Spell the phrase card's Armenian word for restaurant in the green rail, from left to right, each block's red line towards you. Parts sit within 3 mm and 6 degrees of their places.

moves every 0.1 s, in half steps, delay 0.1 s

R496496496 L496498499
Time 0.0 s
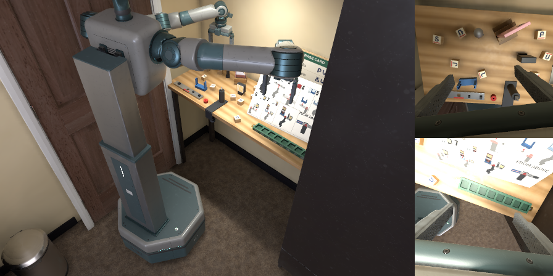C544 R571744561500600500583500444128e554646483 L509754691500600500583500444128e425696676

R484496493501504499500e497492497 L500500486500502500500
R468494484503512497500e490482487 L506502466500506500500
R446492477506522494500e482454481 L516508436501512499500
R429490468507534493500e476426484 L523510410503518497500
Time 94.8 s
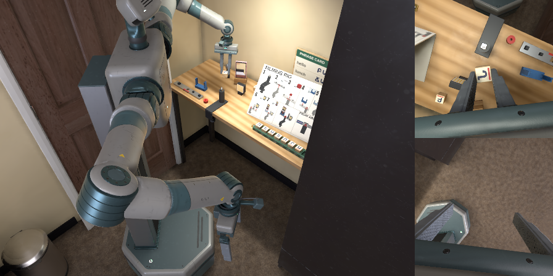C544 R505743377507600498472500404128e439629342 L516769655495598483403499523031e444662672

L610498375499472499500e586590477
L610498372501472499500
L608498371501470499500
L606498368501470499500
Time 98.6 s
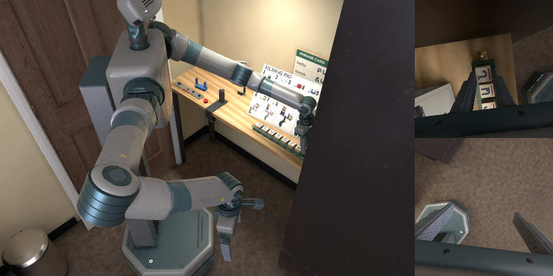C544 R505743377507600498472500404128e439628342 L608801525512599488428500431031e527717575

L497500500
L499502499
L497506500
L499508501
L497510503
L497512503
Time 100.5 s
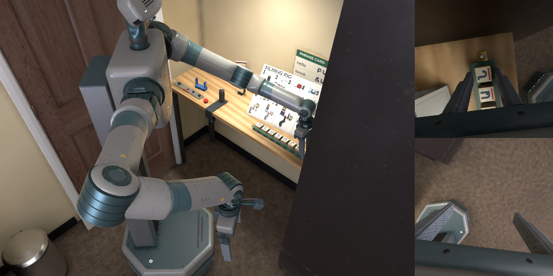C544 R505743377507600498472500404128e439628342 L608805525512599488428500431046e526718573

L487418515500500500540
L479396524500500500540
L473382530500500500534
L469380531
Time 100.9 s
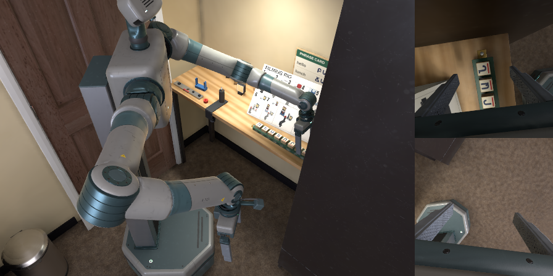C544 R505743377507600498472500404128e439628342 L606793527512599488428501431123e527715582

L470388529
L473406527
L477422522
L484448515
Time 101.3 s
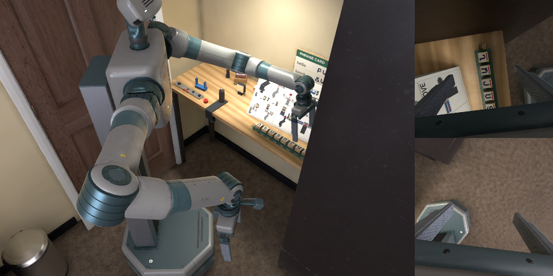C544 R505743377507600498472500404128e439628342 L601775531513598488428501431128e527710594

hold
hold
hold
hold
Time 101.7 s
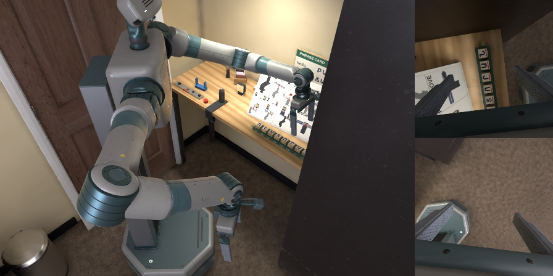C544 R505743377507600498472500404128e439628342 L600768533512599488428501431128e527708597

hold
hold
hold
hold
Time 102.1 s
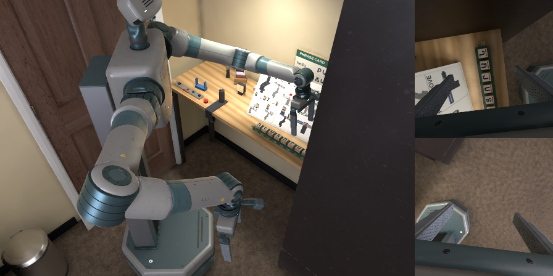C544 R505743377507600498472500404128e439628342 L600768533512599488428500431128e527708597

hold
hold
hold
hold
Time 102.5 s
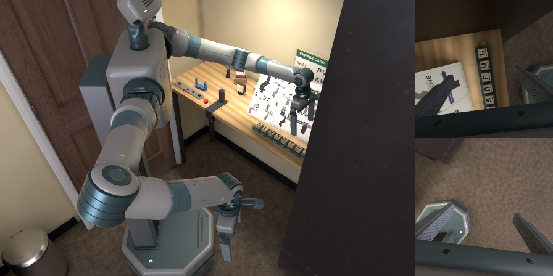C544 R505743377507600498472500404128e439628342 L600768533512599488428500431128e527708597

done
